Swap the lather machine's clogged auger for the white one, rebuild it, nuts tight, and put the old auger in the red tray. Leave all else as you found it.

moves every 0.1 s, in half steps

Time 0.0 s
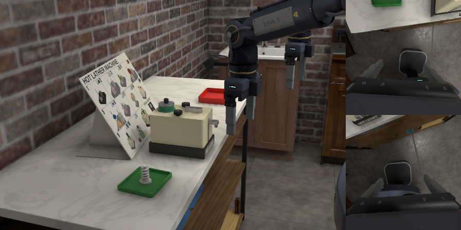C520 R592582544500600500553500585110e669507548 L541591481500600500553500585110e585508422

R502498499 L502498499
B504498503
B514493511
B527486522
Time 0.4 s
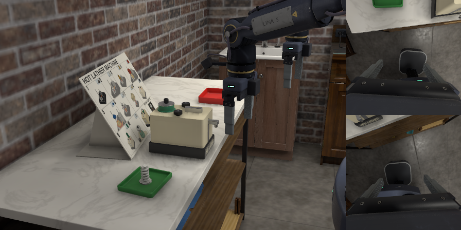C520 R589581545500600500551500586110e666507550 L539590482500600500551500586110e585508423

B539480532
B548477538
B552475541
B552475542
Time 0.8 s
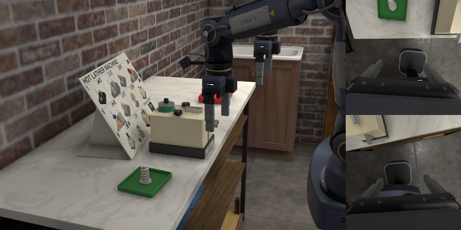C520 R567582558500600500541500591110e646507570 L525591489501600500541500591110e578508435

B546478538
B539481531
B529486523
B514493511
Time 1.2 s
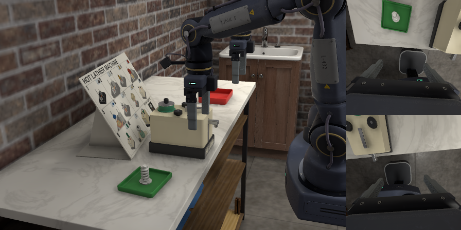C520 R551582565500600500533500594110e627507584 L515591492501600500534500594110e572508443

R506498494
hold
L502500499
hold
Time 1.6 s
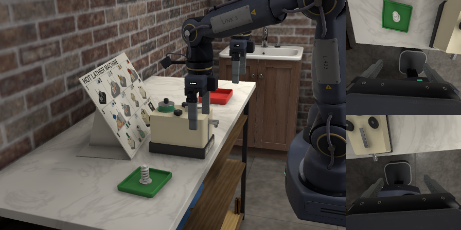C520 R552582564500600500533500594110e626507585 L515591492500600500533500594110e572508444

hold
hold
hold
R489494508500522500460 L499496512500526500460
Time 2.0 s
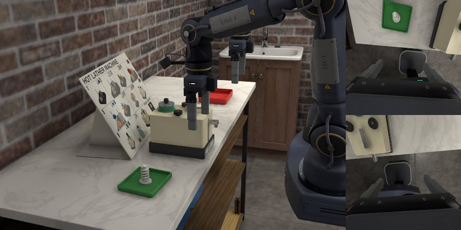C520 R551582565500600500535500594110e625507585 L515591492501600500535500594110e572508444

R474490520500548500460 L495494525500554500460
R460486532500570500460 L491492534500576500460
R455484535500582500500 L491490539500590500500
R450482538501590502460 L491490543500598500500
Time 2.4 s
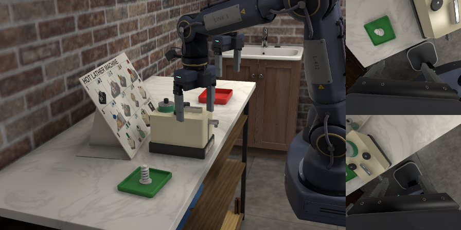C520 R542579571500600500578500562074e619507585 L513589500501600500582500557093e567509447

R452480537501590502460 L491490543501598502460
R452480537500590500500 L489490544501598502460
R450482538500590500500 L489488544500598500470
R452484537501588502500 L491490543500596500500
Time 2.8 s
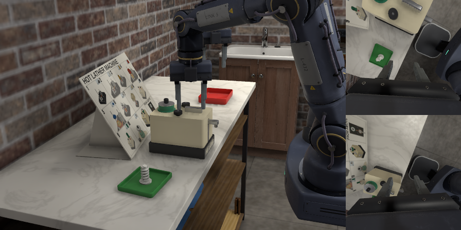C520 R531575580500600500600500500050e610508584 L510587510501600500599499488049e560510451

R453482536501586502500 L491490543500600500500
R463484529500570500500 L490490541500598500500
R473488521502552499500 L491490543500598500500
R485494510503528501500 L491490543501598502500
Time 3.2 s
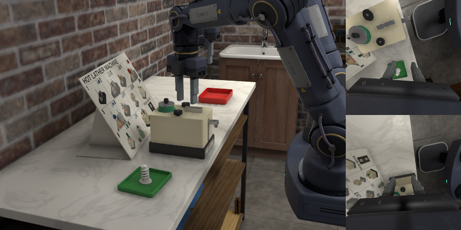C520 R523572585501600500589500454041e602510582 L508585519500600499566499425041e553513455

L491490543501598502500
L491490543500598500500
L491490543500600500500
L489490544500600500500
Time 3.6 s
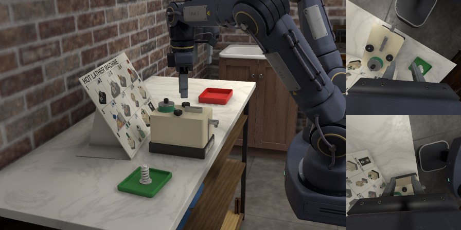C520 R523572586500600501588500453041e602510582 L505583528500600500498500400041e546518461

L490490541500598500500
L490490541500598500500
L490490541500594500500
L493492533502576499500
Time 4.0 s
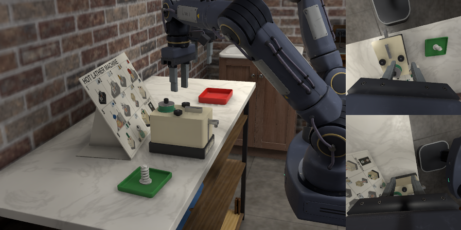C520 R523572586500600501588500453041e602510582 L503581538500600499434500425041e539523467

L497494524503556501500
L499496512501532502500
hold
hold
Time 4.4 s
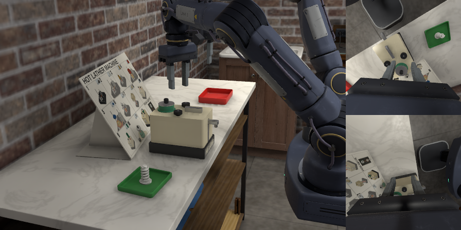C520 R523572586500600501589500453041e602510582 L502581540500600500420500440041e537525470

hold
hold
L502498499500500500500
R504498498
L504498498
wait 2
R502498499
L502502499
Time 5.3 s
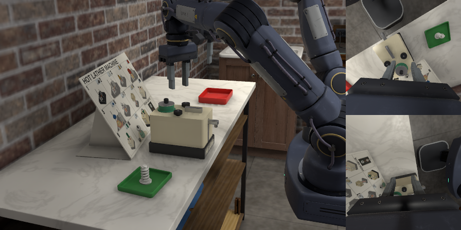C520 R523572585500600501588500453041e602510582 L502581540500600500420500440041e537525469

L498518501
L496538502
L498554501
L500562500
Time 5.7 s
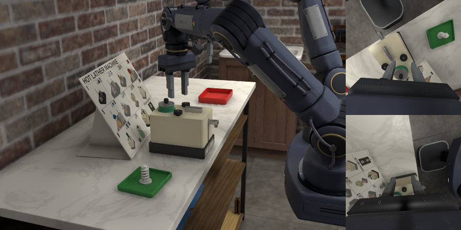C520 R523572585500600501589500453041e602510582 L502590540500600500420500440041e535527470

L501566497
L501560497
L502546499
L502532499
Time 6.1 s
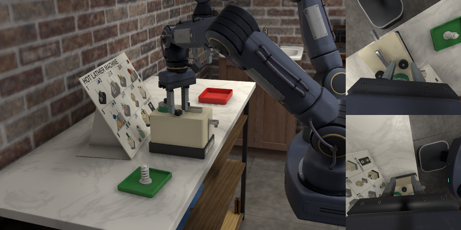C520 R523572585500600501589500453041e602510582 L501602540500600500420500440041e533530469

L502516499
hold
hold
L502498499500500500480
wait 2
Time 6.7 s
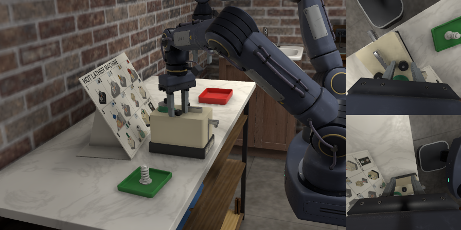C520 R523572585500600501589500453041e602510582 L501603540500600500420500440041e532530469

hold
hold
hold
hold
L502498499500500500493
L502498499500500500504
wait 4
L502498499500450500500
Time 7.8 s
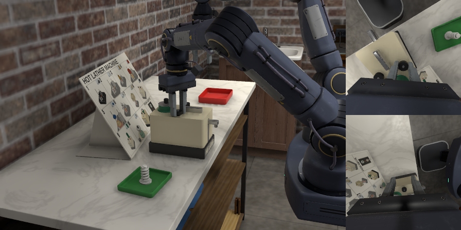C520 R523572585500600501589500453041e602510582 L501603540500600500420500440026e532530469

L502498499500400500500
L502498499500378500500
L502498499501380502500
L502498499501380502500
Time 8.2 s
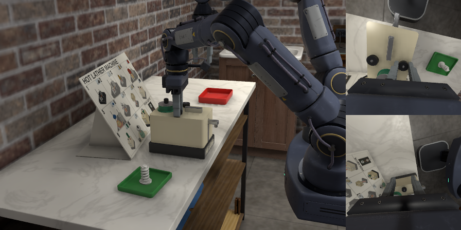C520 R523572585500600501589500453041e602510582 L501603540500600500488500401026e536527472

L502498499500380500500
L502498499500378500500
L502498499500378500500
L504498498500382500500
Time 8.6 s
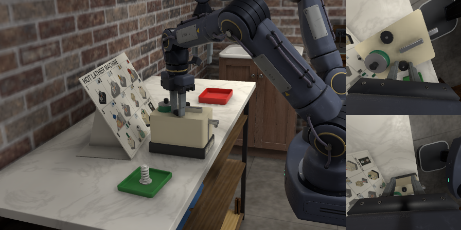C520 R523572585500600501588500453041e602510582 L501603540500600500571500430026e540523476

L504498498501382502500
L504498498501380502500
R504498498 L504498498500380500500
L504498498500378500500
